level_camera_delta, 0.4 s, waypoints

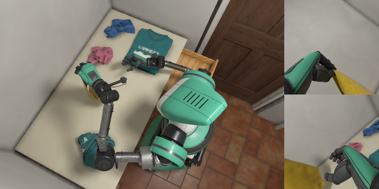R -83 1167 635, -82 16 -56, -56 1 83, 45, tips 15 17 125, 21 77 126, 4 77 125, -13 77 121, -28 79 110. L -258 868 456, -57 69 45, 35 70 -62, 0, tips 16 -41 125, 22 -52 126, 6 -47 125, -13 -47 121, -28 -49 109. Base. Camera 2187, 2 93 35, 100 -2 0

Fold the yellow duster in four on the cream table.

R500500500500500500501t500500500l500500500 L501499508501470500501t505463479i497525488m499511494r500500500l500500500 B500500500
